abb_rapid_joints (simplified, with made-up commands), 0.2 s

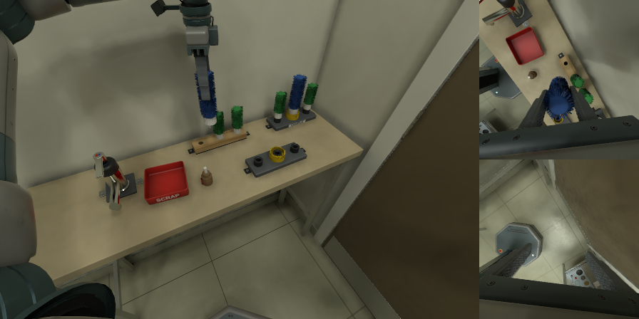R joints 28 105 -8 131 -66 97 -142, 334 -475 251, 0 0 -100, 0 -100 0, 128. L joints 118 39 -107 89 -69 91 -25, 641 255 268, 0 0 -100, 95 30 0, 51. Torso joints 686. Base. Head 15 47. Camera 131 20 562, 66 18 -73, 26 -97 0
T_ROB_R: MoveAbsJ [27.8,104.8,-7.7,131.0,-66.3,96.5,-142.2], v10, fine, tool0;
T_ROB_R: g_MoveTo 128.0;
T_ROB_L: MoveAbsJ [118.0,38.8,-107.4,89.4,-68.7,91.1,-24.8], v10, fine, tool0;
T_ROB_L: g_MoveTo 51.3;
Set_torso [686.2];
Set_base [0.0,0.0,0.0];
Set_head [14.9,46.6];

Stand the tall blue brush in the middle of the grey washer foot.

T_ROB_R: MoveAbsJ [27.8,104.8,-7.8,131.0,-66.4,96.5,-142.3], v10, fine, tool0;
T_ROB_L: MoveAbsJ [121.6,33.2,-110.2,89.0,-64.0,88.5,12.6], v300, fine, tool0;
T_ROB_L: g_MoveTo 46.6;
Set_base [0.0,0.2,0.0];
